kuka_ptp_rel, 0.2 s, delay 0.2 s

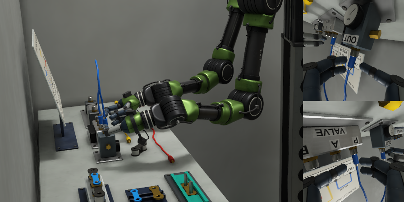R joints -47 24 70 -67 -43 -20, 642 283 94, 67 73 -17, -71 69 13, 26, tips 0 -22 128, 12 20 130, -12 21 131. L joints 42 7 99 48 -46 -136, 617 447 121, 83 -53 -18, 49 85 -20, 26, tips 0 22 130, 12 -21 131, -12 -22 130. Torso joints 605. Base. Camera 368 2019 648, 6 -96 -28, -100 -5 -6

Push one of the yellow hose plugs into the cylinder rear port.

R: PTP_REL {A1 1.12, A2 -2.57, A3 8.36, A4 3.45, A5 -7.48, A6 -13.97}
R: GRIP(25.3)
L: PTP_REL {A1 -0.33, A2 0.42, A3 2.47, A4 -3.38, A5 -5.10, A6 -3.89}
L: GRIP(25.3)
